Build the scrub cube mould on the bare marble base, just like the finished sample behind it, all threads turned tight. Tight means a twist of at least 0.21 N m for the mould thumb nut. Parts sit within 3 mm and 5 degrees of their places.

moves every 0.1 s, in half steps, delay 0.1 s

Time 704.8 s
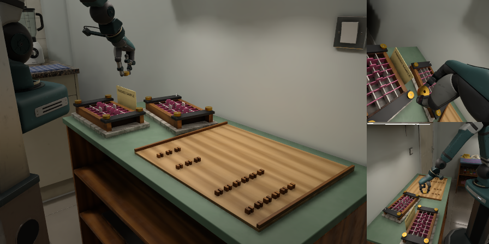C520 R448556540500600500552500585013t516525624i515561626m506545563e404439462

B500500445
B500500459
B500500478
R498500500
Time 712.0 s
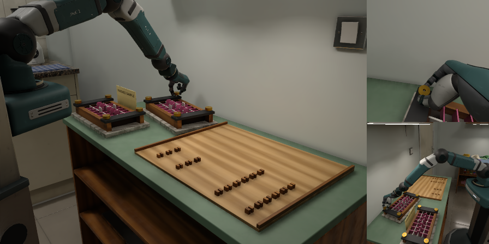C520 R490592607480585549592500539013t515526624i515564627m506545563e439493510

Rt500491500i500512499m500499503
Ri500510499m500500504
Rt500498501i500505499m500499508
Rt500502500i500499499m500499507
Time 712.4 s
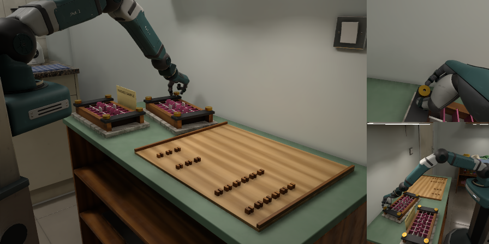C520 R490592607480585549592500538026t515518624i515575626m506544566e439493510

Rm500500506
Rt500502500m500500504
hold
hold
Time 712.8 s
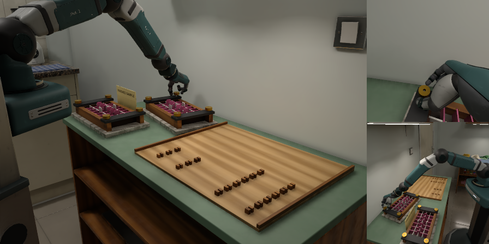C520 R490592607480585549592500538022t515521624i515573625m506543574e439493510

R498498502488490493500
R498498504473472486500
R498498508463460480500
R498498508465456478500
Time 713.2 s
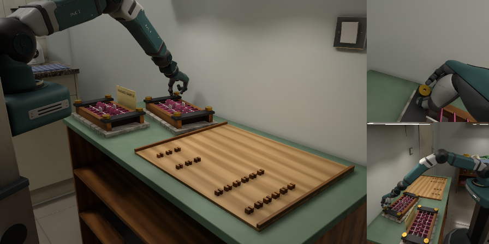C520 R489592607481593531585499553021t515522624i515573625m506543574e438495511

R498498506469456476500
R496498506473456476500
R496498506477456477500
R496498504480456475500
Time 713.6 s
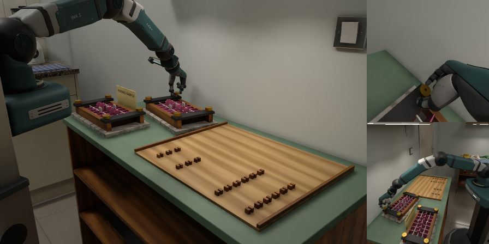C520 R489592607492599507563500577021t515522624i515573625m506543574e438498512

R498496504485466481500
hold
hold
hold
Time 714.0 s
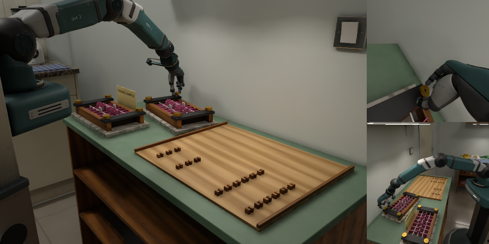C520 R489592607500600500551500586021t515522624i515573625m506543574e438499513

hold
hold
R498500500
hold
R498500500
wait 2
R492498494500498498500
R487498485
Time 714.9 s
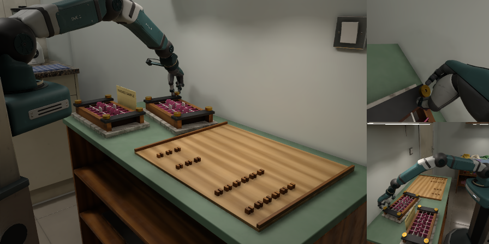C520 R489592607500600500551500586021t515522624i515573625m506543574e437498513

R498498470500502500500
R515500455500506500500i500499500
R513502449500506500500i500494500
R497500454i501490500
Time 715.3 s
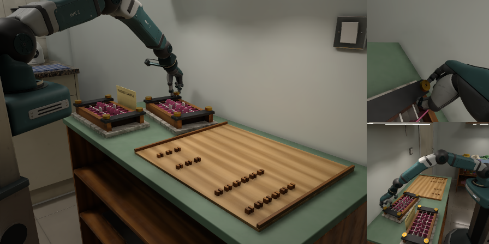C520 R489592601501600501552499585025t515522624i514579626m506544574e438491510

R477500477i501491499
R466500502498496500500i500497500
R466502528498492500500i500501500
R471500544500492500500
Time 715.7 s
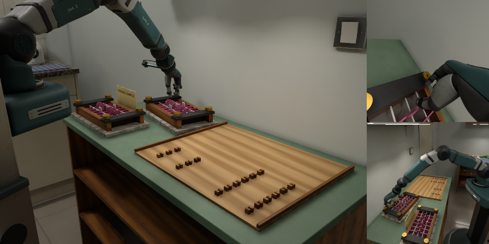C520 R485592597500600501552499585020t515521624i515569625m506544574e436488509

R485502553500494500500i500507501
R503504546i499509501
R523502521500502500500
R532498496500506500500i500501500
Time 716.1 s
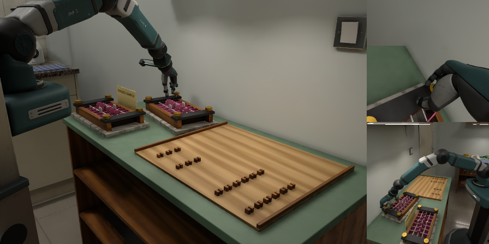C520 R483592607500600500549500587021t515522624i515573625m506544574e435495513

R534498472500508500500i500499500
R531500456500508500500i500498500
R517502447i500494499
R497500452i500489499
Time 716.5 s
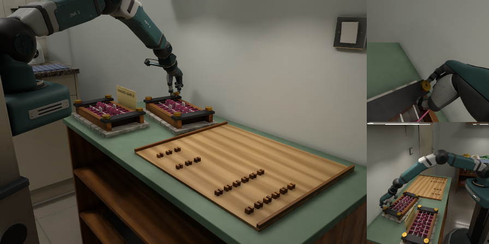C520 R489592601500600500553500585025t515522624i515580626m506544574e438492510

R475500476i501490499
R466500504500496500500i500496500
R466502528500492500500i500501500
R471500544500492500500
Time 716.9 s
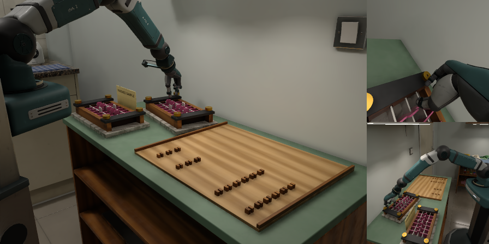C520 R485592597500600501552500585019t515521624i515568625m506544574e436488509

R485502551500494500500i500507501
R503504546i499510502
R523502521500502500500
R532498496500504500500i500501500
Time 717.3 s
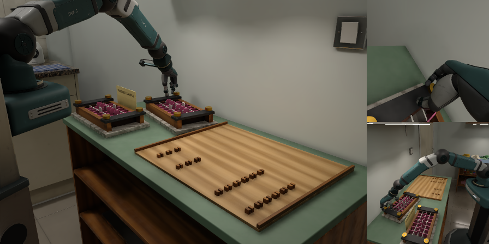C520 R483592607500600500549500587022t515522624i515573626m506544574e435495513

R534498472500506500500i500498499
R531500456500508500500
R517500447i500493499
R497500452i500489499
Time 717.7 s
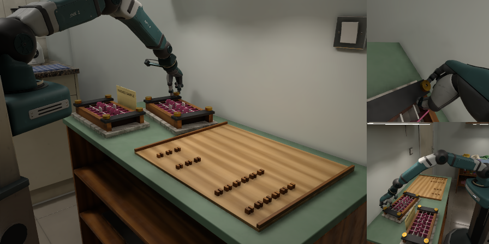C520 R489592601500600500553500585025t515522624i515580626m506544574e438492510

R475500476i501490499
R466500504500496500500i500498500
R466500528500492500500i500501500
R471500544500492500500i500504501
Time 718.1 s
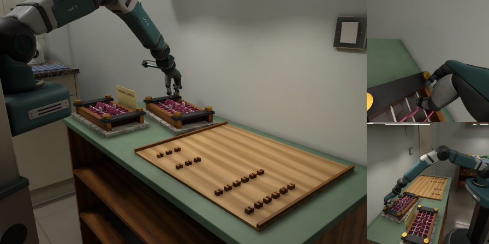C520 R485592597500600501552499586019t515521624i515568624m506544574e436488510

R483502551500494500500i500507501
R503504546i499510502
R523502521500502500500i499506501
R532500496500504500500i500501500
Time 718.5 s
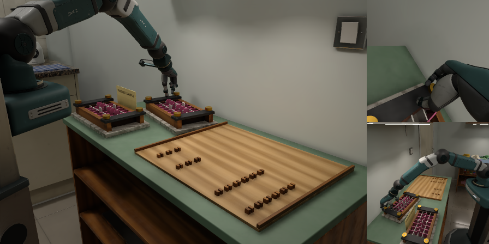C520 R483592607500600500549500587022t515522624i515574626m506544574e435495513

R534500472500506500500i500498500
R531500456500508500500
R517500447i500493499
R497500452i500489499
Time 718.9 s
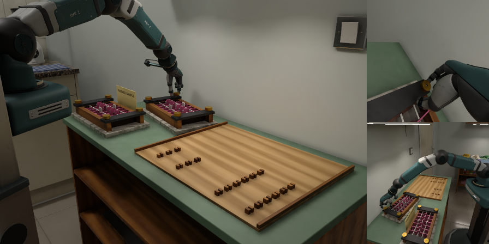C520 R489592601500600500553500585025t515522624i514580626m506544574e438492510

R477500477i501490499
R466500504500496500500i500497500
R466500528500492500500i500501500
R469500544500492500500
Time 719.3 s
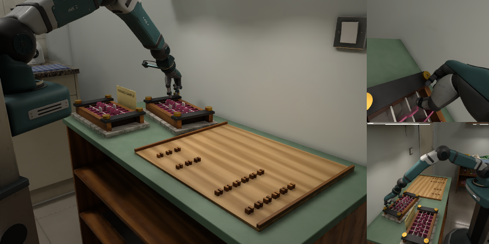C520 R485592597500600501552499586019t515521624i515567625m506544574e436488510

R483502551500494500500i500507501
R503504546i500510501
R523502521500502500500i500505500
R532498496500504500500i500501500
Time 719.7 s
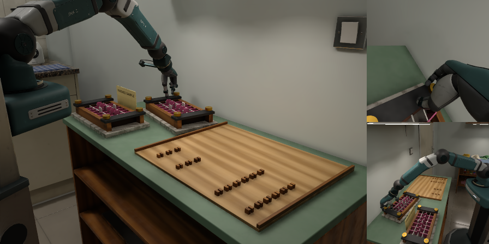C520 R483593606500600500549500587021t515522624i515573625m506544574e435495513

R534498472500506500500i500498500
R531500456500508500500i499498500
R517500447i499494499
R499500452i500489499
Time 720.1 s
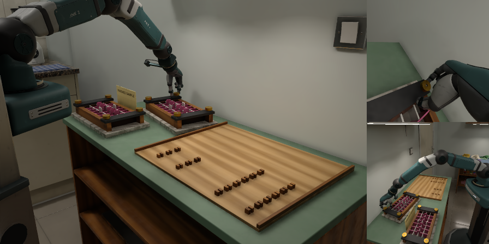C520 R489593601500600500553499585025t515522624i515580626m506544574e438492510

R477500477i501489499
R466500502500496500500i500497500
R464502526500492500500i500501500
R471500544500492500500i500504501
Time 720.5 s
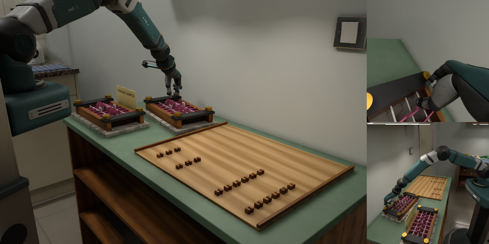C520 R485592597500600501552499586019t515521624i515568625m506544574e436488510

R485502553i500507501
R503504546i500509502
R523502521i499508501
R532498498500504500500i500501500
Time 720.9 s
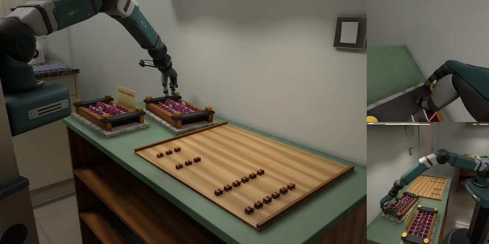C520 R483593606500600500549500587021t515522624i515573626m506544574e435495513

R534498472500506500500i500499500
R531500456500508500500i500497500
R517500447
R497500452i500489499
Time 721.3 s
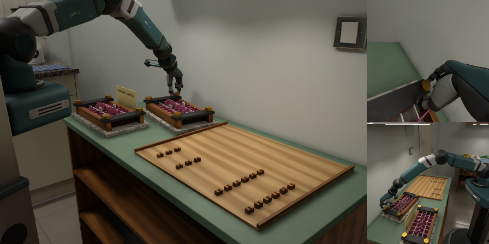C520 R489593601500600500553499585025t515522624i515580626m506544574e438492510

R475500476i501490498
R466500504500496500500i500497499
R466502528498492500500i500501500
R471500544500492500500i500504501
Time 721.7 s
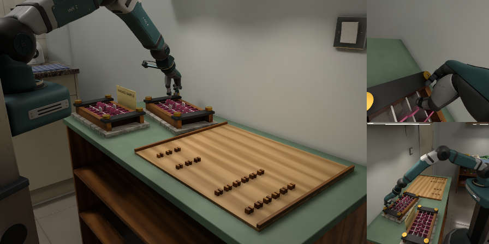C520 R485593597500600501552499586019t515521624i515568624m506544574e436489510

R483502551500494500500i500507502
R499504546i499509502
R506502526
Ri500501500
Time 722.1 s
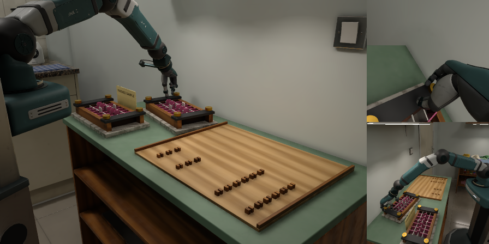C520 R482593606500600500549500587021t515522624i515572626m506544574e435494513

Ri500499499
hold
R504500500
R518498497500502500500
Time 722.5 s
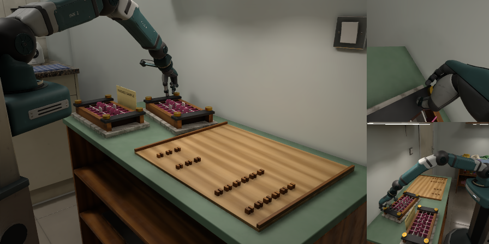C520 R482593607500600500549500587021t515522624i515572625m506544574e435495513

R531498488500504500500
R536498472500508500500
R533498456500508500500
R517500447500506500500i500495500
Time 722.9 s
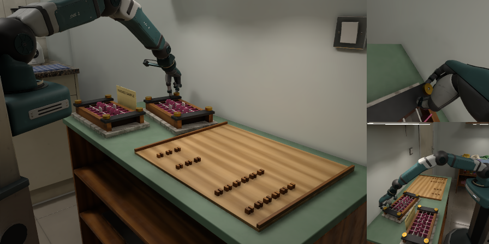C520 R487592605500600500551500586023t515522624i516577625m506544574e437495512

R497500452i500490500
R477500477i501490500
R468500504500496500500i500496500
R466502528498492500500i500501500
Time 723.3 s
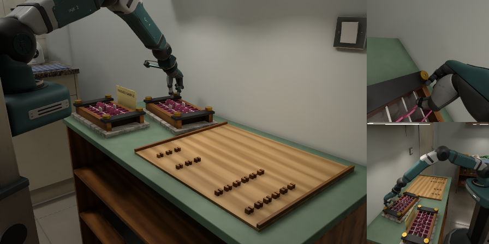C520 R486592597500600501553499585020t515521624i515570626m506544574e436488509

R469500544498492500500
R483502551500494500500i500508501
R501504546i499510501
R523502521500502500500
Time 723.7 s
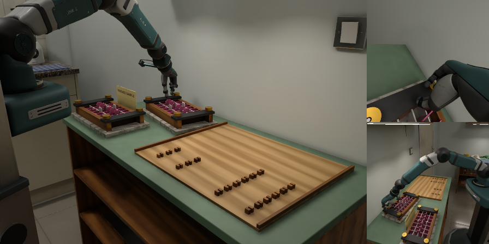C520 R482593605500600500549500587021t515522624i515571626m506544574e435494513

R532498496500504500500i500501500
R534498472500506500500i500498500
R531500456500508500500
R517500447i500493499
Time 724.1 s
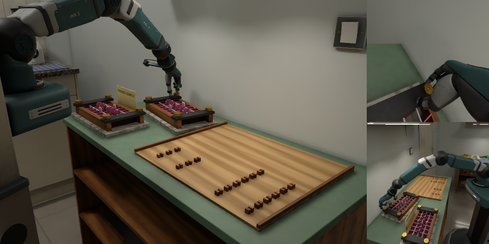C520 R488592604500600500551500586025t515522624i515579626m506544574e437494511

R499500452500504500500i500489499
R477500477500498500500i501490499
R466500504500496500500i500497500
R464502528500492500500i500501500
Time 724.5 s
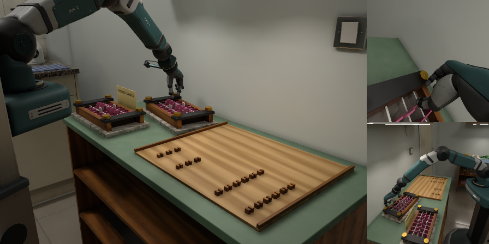C520 R487592596500600501553499585020t515521624i515571625m506544574e437489509

R471500544500492500500i500504500
R485502551i500508501
R503504546i499510501
R523502521i499507501
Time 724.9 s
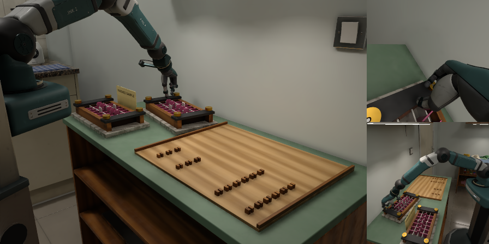C520 R482593605500600500549499587020t515522624i515571625m506544574e435494513

R532498496500504500500i500501500
R534498472500506500500i500498500
R531500456500508500500
R515500449500506500500i500494500
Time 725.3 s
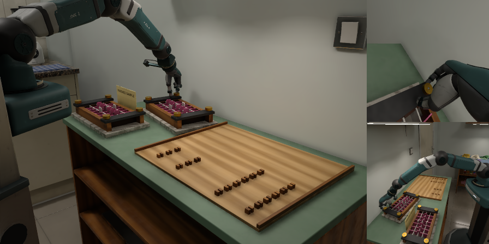C520 R487593605500600500551500586024t515522624i515578626m506544574e437495512

R499500452i500489499
R478500475i501490499
R466500502500496500500i500496499
R464502528498492500500i500501500
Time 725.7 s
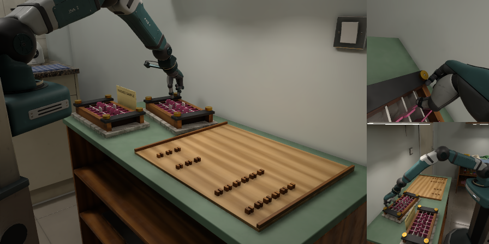C520 R486593597500600501553499585020t515521624i515570625m506544574e436488509

R471500544500492500500
R483502553500494500500i500508502
R501504548i499510502
R524502532
